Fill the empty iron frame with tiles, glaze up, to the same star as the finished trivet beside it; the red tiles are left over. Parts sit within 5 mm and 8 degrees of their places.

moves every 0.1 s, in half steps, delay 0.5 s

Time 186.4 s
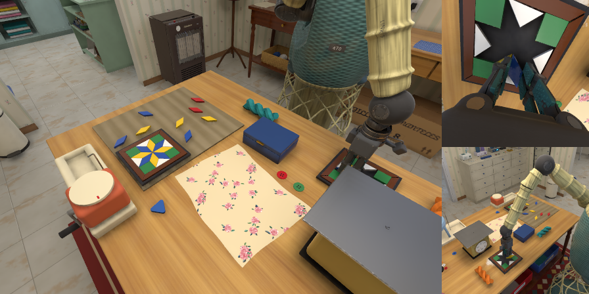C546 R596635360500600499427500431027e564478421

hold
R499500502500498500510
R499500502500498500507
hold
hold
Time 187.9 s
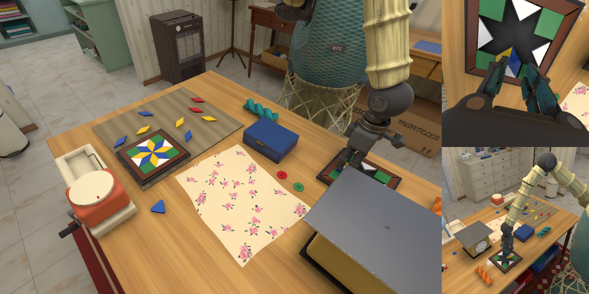C546 R592630362500600499427500431037e561475424

R405490533500508500500
R405492533500508500500
R405496533502510501500
R403498531502510501500
R405500530500510503500
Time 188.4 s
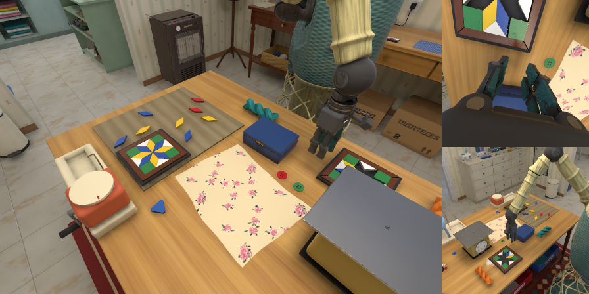C546 R569620370500600499422499438037e546465436

R406500531500510503500
R406498531500510500500
R406498531500510500500
R405500533502508501500
R406502531500508503500
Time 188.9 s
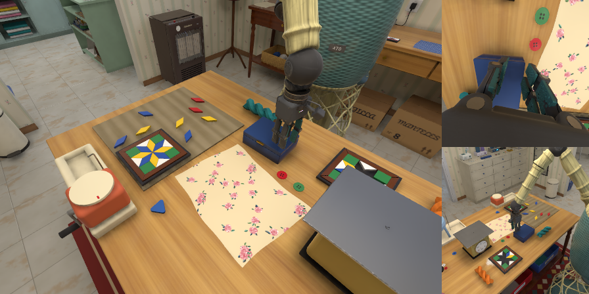C546 R542619379500600499416500445037e529462446

R406502531500510503500
R406500531500510500500e444508541
R405502530500510500500e442512542
R403508531500510503500e450514535
R408514532500508503500e453518530
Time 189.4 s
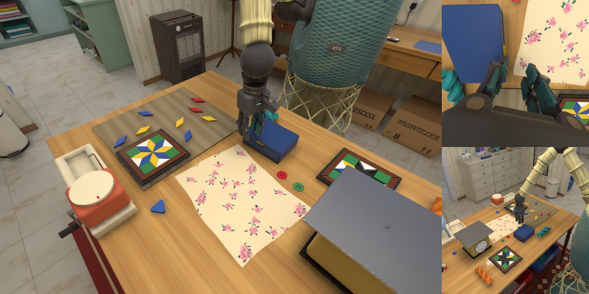C546 R515619388500600499412500453037e514462456

R407522529502508501500
R410532529500510500500
R416540528499510502500
R432540522500506503500
R451534516500504503500
